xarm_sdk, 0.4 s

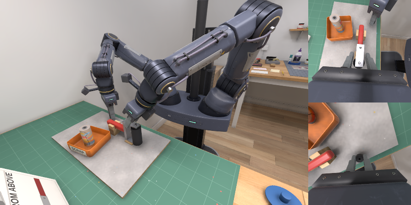R 426 -272 37, 0 0 -100, -48 -88 0, 22. L 497 -80 106, -4 -57 -82, -100 7 0, 37. Base. Camera 814 218 396, -76 -47 -45, -51 86 -4
right.set_servo_cartesian([426.0, -271.6, 37.5, -179.9, -0.2, -28.9])
right.set_gripper_position(172)
left.set_servo_cartesian([497.4, -80.4, 106.2, 180.0, -35.0, -93.8])
left.set_gripper_position(284)
base.move(0.0, 0.0, 0.0)

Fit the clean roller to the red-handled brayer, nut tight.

right.set_servo_cartesian([442.6, -225.4, 80.0, -179.8, 0.0, -16.7])
right.set_gripper_position(4)
left.set_servo_cartesian([542.2, -43.8, 112.5, 181.0, -39.5, -87.4])
left.set_gripper_position(339)
base.move(0.2, 0.1, 0.0)
